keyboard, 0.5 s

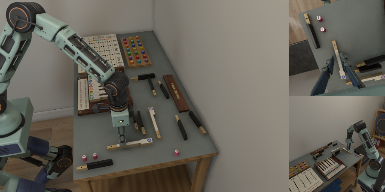R -100 777 629, -1 100 0, -20 0 98, 24. Base. Camera 839, -1 66 75, 100 1 0

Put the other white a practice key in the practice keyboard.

> f7 w1
